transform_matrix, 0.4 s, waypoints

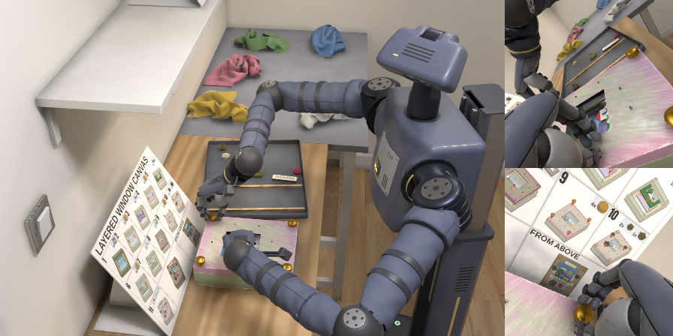R 544 -131 85, 1 1 -100, 91 -41 0, 18, tips 14 30 124, 24 63 126, 6 63 125, -10 43 56, -22 42 51. L 469 55 86, -1 -27 -96, 8 96 -27, 3, tips 15 -38 124, 23 -57 126, 6 -56 126, -10 -40 67, -22 -39 60. Base. Camera 554 1149 1165, -8 -81 -59, -99 11 -2
right matrix: 0.412 0.911 0.005 0.544 0.911 -0.412 0.008 -0.131 0.009 0.002 -1.000 0.085; gripper: 0.018; thumb: 0.014 0.030 0.124; index: 0.024 0.063 0.126; middle: 0.006 0.063 0.125; ring: -0.010 0.043 0.056; little: -0.022 0.042 0.051
left matrix: -0.997 0.081 -0.012 0.469 0.081 0.960 -0.266 0.055 -0.010 -0.266 -0.964 0.086; gripper: 0.003; thumb: 0.015 -0.038 0.124; index: 0.023 -0.057 0.126; middle: 0.006 -0.056 0.126; ring: -0.010 -0.040 0.067; little: -0.022 -0.039 0.060
base: 0.000 0.000 0.000

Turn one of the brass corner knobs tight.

right matrix: 0.379 0.925 0.005 0.547 0.925 -0.379 -0.002 -0.131 0.000 0.005 -1.000 0.085; gripper: 0.021; thumb: 0.014 0.028 0.124; index: 0.024 0.065 0.126; middle: 0.006 0.066 0.125; little: -0.021 0.042 0.051
left matrix: -0.996 0.082 -0.023 0.469 0.085 0.962 -0.261 0.057 0.001 -0.262 -0.965 0.070; gripper: 0.025; thumb: 0.015 -0.017 0.128; index: 0.023 -0.056 0.125; little: -0.021 -0.040 0.060
